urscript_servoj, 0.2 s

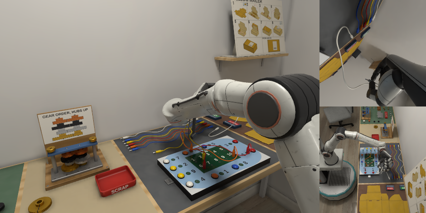R joints 5 29 86 -130 97 -7, 642 -343 182, -49 -86 12, 87 -50 0, 0, tips 25 53 155, 26 77 157, 9 62 94, -14 59 85, -31 58 76. Torso joints 296. Base. Camera 90 313 419, 84 -44 -31, -48 -88 -3
servoj([0.0905, 0.5076, 1.4990, -2.2678, 1.6950, -0.1206])
rq_move(255)
set_thumb([0.025, 0.053, 0.155])
set_index([0.026, 0.077, 0.157])
set_middle([0.009, 0.062, 0.094])
set_ring([-0.014, 0.059, 0.085])
set_little([-0.031, 0.058, 0.076])
set_torso([0.296])
set_base([0.000, 0.000, 0.0000])

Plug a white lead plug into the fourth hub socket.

servoj([0.1229, 0.4859, 1.4982, -2.2327, 1.6401, -0.0982])
set_thumb([0.025, 0.056, 0.154])
set_index([0.026, 0.074, 0.155])
set_middle([0.009, 0.062, 0.095])
set_ring([-0.015, 0.059, 0.085])
set_little([-0.030, 0.058, 0.076])
set_base([0.000, 0.000, 0.0001])
